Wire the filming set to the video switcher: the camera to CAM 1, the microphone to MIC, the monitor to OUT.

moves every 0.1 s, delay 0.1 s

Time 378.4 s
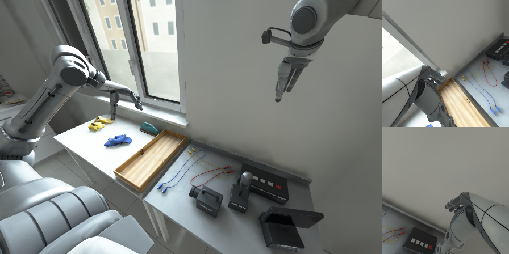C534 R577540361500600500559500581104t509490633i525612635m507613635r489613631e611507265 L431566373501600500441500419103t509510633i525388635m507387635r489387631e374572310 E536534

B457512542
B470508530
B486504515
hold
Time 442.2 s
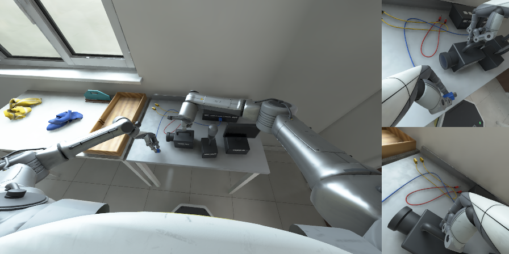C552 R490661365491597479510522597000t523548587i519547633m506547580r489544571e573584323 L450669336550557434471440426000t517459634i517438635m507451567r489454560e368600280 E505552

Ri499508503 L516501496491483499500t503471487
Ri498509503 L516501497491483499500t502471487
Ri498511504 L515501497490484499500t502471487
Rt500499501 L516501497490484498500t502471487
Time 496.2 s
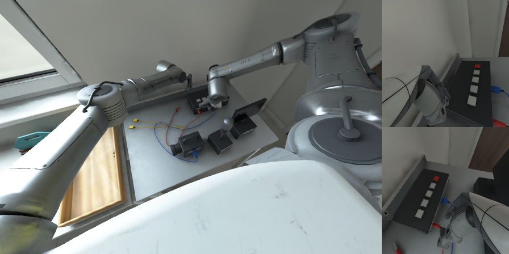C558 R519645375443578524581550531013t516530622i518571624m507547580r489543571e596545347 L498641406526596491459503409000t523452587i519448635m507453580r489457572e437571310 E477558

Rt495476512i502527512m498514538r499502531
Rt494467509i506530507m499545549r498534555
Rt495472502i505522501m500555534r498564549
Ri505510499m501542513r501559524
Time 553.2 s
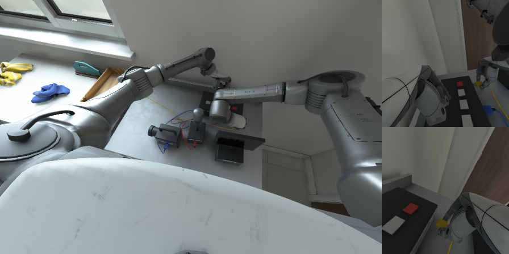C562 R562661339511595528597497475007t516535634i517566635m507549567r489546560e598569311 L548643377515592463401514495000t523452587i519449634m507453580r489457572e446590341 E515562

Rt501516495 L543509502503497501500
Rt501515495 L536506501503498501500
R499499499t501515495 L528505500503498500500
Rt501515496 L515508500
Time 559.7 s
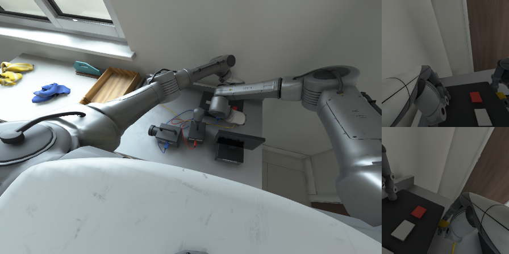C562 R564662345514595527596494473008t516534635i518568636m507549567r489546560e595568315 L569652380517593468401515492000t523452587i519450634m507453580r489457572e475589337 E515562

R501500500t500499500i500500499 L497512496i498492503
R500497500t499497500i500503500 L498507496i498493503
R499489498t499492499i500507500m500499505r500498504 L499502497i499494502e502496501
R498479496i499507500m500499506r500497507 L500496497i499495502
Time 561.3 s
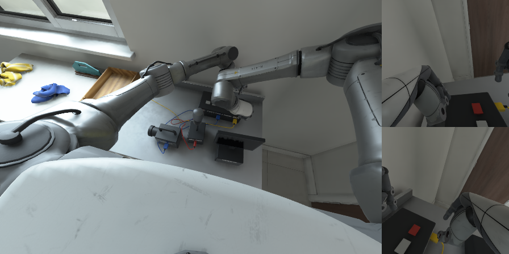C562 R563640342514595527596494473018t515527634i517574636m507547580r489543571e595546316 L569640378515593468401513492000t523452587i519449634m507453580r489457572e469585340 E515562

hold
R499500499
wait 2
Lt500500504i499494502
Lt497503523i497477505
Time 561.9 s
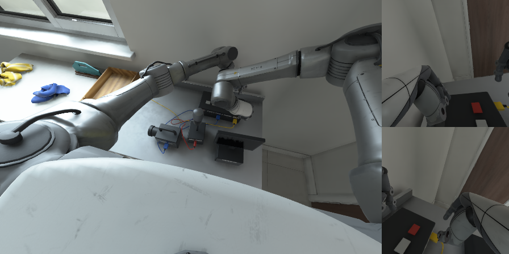C562 R563640342514595527596494473018t515527634i517574636m507547580r489543571e595546316 L568641378515593468401513492000t523452587i519449634m507453580r489457572e468585340 E515562

Lt492523543i496461504
Lt489548540i499452499
Lt490549521i500466497
Lt494534503i501476495
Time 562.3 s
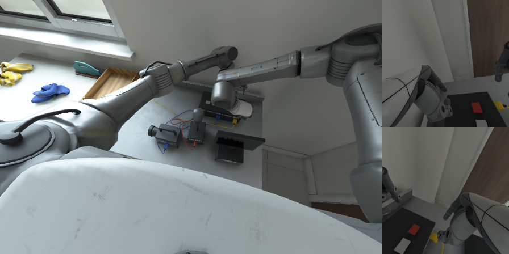C562 R563640342514595527596494473018t515527634i517574636m507547580r489543571e595546316 L568641378515593468401513492026t515475630i515412639m507453580r489457572e468585340 E515562

Lt498515498
hold
hold
Rt501505500i499508501m500500502
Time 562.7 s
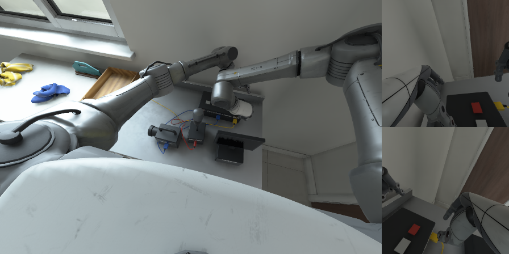C562 R563640342514595527596494473018t515527634i517574636m507547580r489543571e595546316 L568641378515593468401513492070t509509633i516393636m507453580r489457572e468585340 E515562

Rt504522499i500523500m499501521r500499511
Rt509548489i502555487m497538552r498515543
Rt513565472i511567471m496596541r494565556
Rt512554468i509548474m499612503r492609520
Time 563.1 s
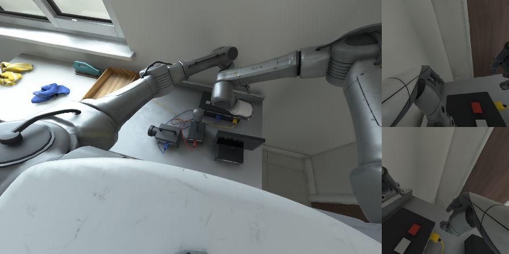C562 R563640342514595527596494473014t521562629i517617630m505567625r488548604e595546316 L568641378515593468401513492070t509510633i516393636m507453580r489457572e468585340 E515562

Rt506527480i508519486r494594486
Rt502508494i504508493m502526481
Rt500499501i501498503m501501498r500511490
Rt498491502i493471522m499468519r501487511
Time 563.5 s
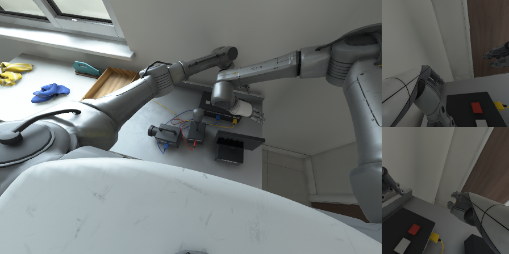C562 R563640342514595527596494473042t529601605i528653607m505663613r481655607e595546316 L568641378515593468401513492070t509510633i516393636m507453580r489457572e468585340 E515562

Rt496475496i490435531m500413514r503439524
Rt494455485i493414519m501398477r506399496
Rt495458483i498433503m503428448r507411451
Ri501466497m502473457
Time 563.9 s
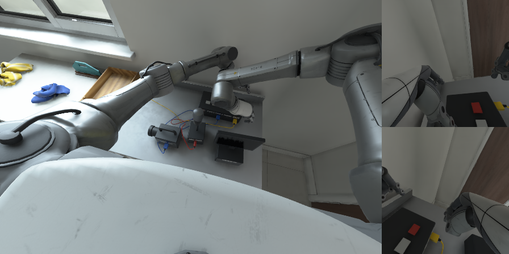C562 R563640342514595527596494473000t524566598i517576639m505560612r484565618e595546316 L568641378515593468401513492070t509510633i516393636m507453580r489457572e468585340 E515562

Rt499490496
Rt499495498i500498500m500499494r500499493
Ri500495499r500501495 L498498498t500497500i500497499
R502499496501503501500 L488495497502503502500t501494501i500501500
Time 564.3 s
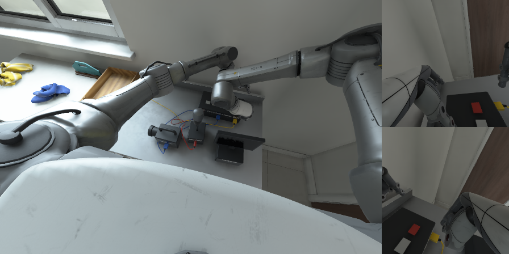C562 R563640342514595527596494473000t523549588i518556636m507547581r489542574e595546316 L568641378515593468401513492070t509510633i516393636m507453580r489457572e468585340 E515562

R505500493502508503500r500501498 L474491496505508504500t501492501i500504500
R506501491502512504500 L463489496508512506500t502491500i500506499
R506501491502514505500 L458489495509514507500t502490500i500503498
R506501491502515506500 L457492495508515508500t502490500i500503498
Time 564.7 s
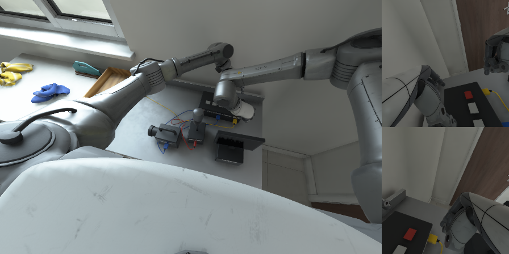C562 R564640340513595527593498464000t522548587i519552634m506547580r489544571e598547315 L560638378508596473400509502058t510501634i516399637m507453580r489457572e460584342 E515562

R506500491502517506500 L458494495508516508500t502490500i500504499
R504500491501518506500 L460497495507517508500t502490500i500507500
R503500492500518507500 L461499495507517507500t502490500i500510500e482488505
R501500493500518507500 L462501496506517507500t502490500i500511500
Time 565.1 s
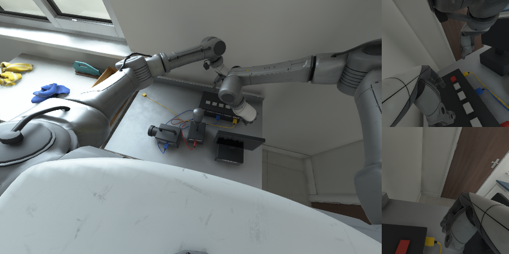C562 R567641336511596527580507440000t522548587i519552634m506547580r489544571e604550312 L540636376492599486404495527040t513486634i517407635m507453580r489457572e448581345 E515562

R500500494499519506500 L462502497506517508500t502491500i500511500
R497499495498519505500 L463503496506517508500t501493500i500510500
R497498497498518505500 L463504497506518507500t500502500i500503500
R496498498498518505500 L463506498505518507500t500494499i501509499m500500499r500500498
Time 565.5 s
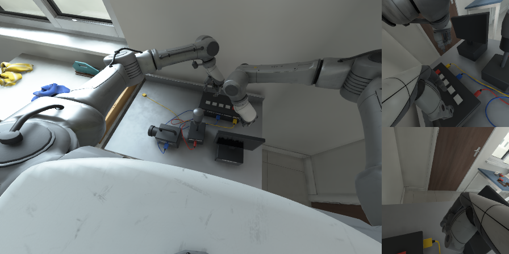C562 R566641334510597522560512421000t522548587i519552634m506547580r489544571e609553309 L525637376480598499414483547022t514476634i517421635m507453580r489457572e440577346 E515562

R495498498498519505500 L463507499505517508500t500501500i500502500m500499500r501500500
R494498500497519504500 L463507499504517508500t500498500i499503500m500500501
R493497501497518504500 L463507500504518508500t500496500i500504500m500500501r500499500
R492498502497518503500 L462508501503518508500t501483496i502517496m500500497r500499497
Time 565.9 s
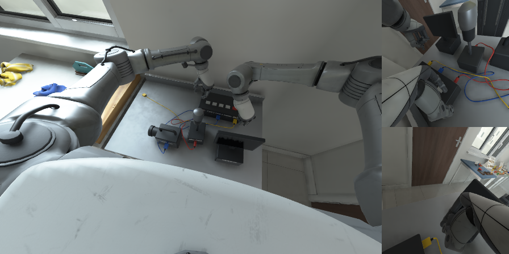C562 R565640334509598517539512409000t522548587i519552634m506547580r489544571e611556307 L511640376473596511428472563021t514475634i517424635m507453580r490457571e433576346 E515562

R493497502497519502500 L462508502503518508500t500500501i499500500m500499500r499500500
R493497503496519502500 L462508503503518508500t499504501i499495501m500500501r500501501
R493497504496519502500 L462508504502518508500e490493500
R493497505497519502500 L462507506501518508500
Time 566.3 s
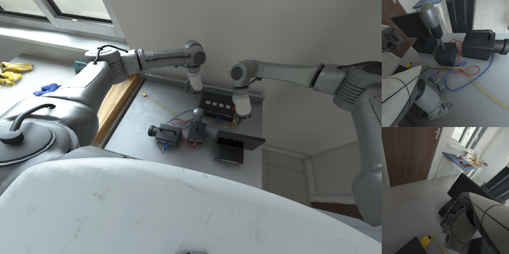C562 R561639335509599508510507401000t522548587i519552634m506547580r489544571e611560307 L494644378467591525452462579015t515472634i517427635m507453580r489457571e427574346 E515562

R494496506497519501500 L462506507501518508500
R495496506496519501500 L462507507500518509500
R495496506496519501500 L463507507499517509500
R495497507497518501500 L464506509498517508500
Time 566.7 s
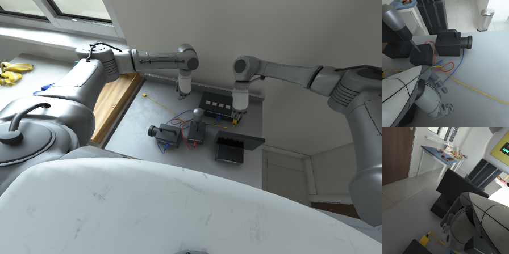C562 R559638338509600499482501402000t522548587i519552634m506547580r489544571e610563306 L478647382465587534479457588017t515473634i517426635m507453580r489457571e422572345 E515562

R496497508497518501500 L464505509498517508500
R497496508497519501500 L464505509497517508500
R498496508496519500500 L465505509496517508500
R499497508496519500500 L466505510495517508500
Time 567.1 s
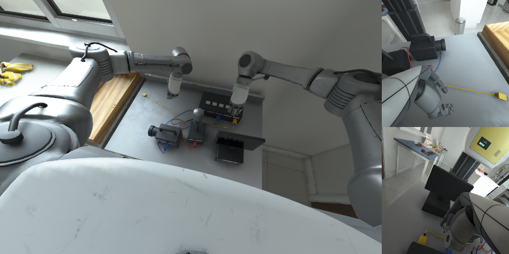C562 R557637341507599493460497409000t522548587i519552634m506547580r489544571e610566306 L465649386465585539502459591017t515473634i517426635m507453580r489457571e418570344 E515562

R499497509497519501500 L466505509494517508500
R500497510497519502500 L467505509494516508500
R500497510496519502500 L467505508493516508500
R500497510496519502500 L468505508492515508500
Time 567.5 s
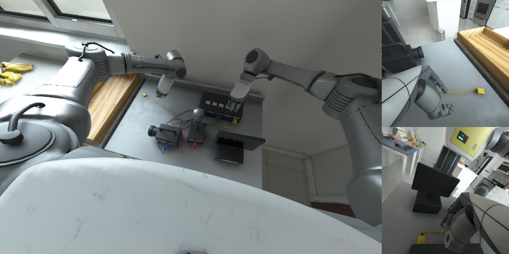C562 R557636345503599485434490426000t522548587i519552634m506547580r489544571e610568305 L449652390465585540531470590017t515473634i517426635m507453580r489457571e415570344 E515562

R500497510496519502500 L468505507491515508500
R501497510496518502500 L471505506492514507500e503498502
R501498510496518502500 L474504504493512507500e502498501
R501497511496519502500 L479503503493510506500
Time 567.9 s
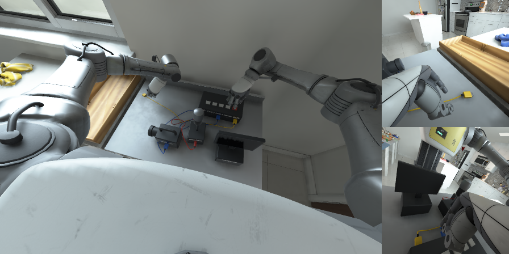C562 R556635350495597478417484446000t522548587i519552634m506547580r489544571e611571303 L436654394465586537552485584017t515473634i517426635m507453580r489457571e414569344 E515562

R501498511495519502500 L483503502494508504500
R500498510495518502500 L486502501495507503500
R500499510495517502500 L488501500496506503500
R500498509496515502500 L490501500497504503500
